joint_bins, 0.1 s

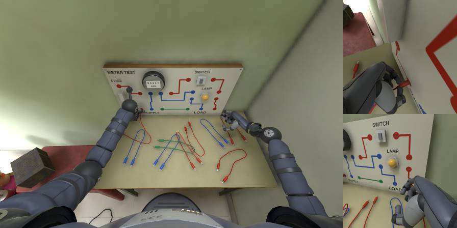R joints -4 34 3 98 81 -45 -8, 519 -271 122, 19 67 -72, 97 0 26, 17, tips 17 25 106, 17 69 108, 6 44 74, -10 40 66, -22 39 60. L joints 27 14 -24 79 7 -78 121, 640 195 55, 46 -49 -74, -10 -86 50, 1, tips 17 -34 106, 19 -56 109, 6 -45 63, -10 -43 56, -22 -42 51. Torso joints 749. Base. Head 0 52. Camera 125 0 694, 62 0 -78, 0 -100 0

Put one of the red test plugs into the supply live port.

128 128 128 128 128 128 128 45 128 128 128 128 128 128 128 128 128 128 128 128 128 128 128 128 128 128 128 128 128 128 13 128 129 129 128 126 128 128 128 128 128 128 128 128 128 128 128 128 128 128 128 128
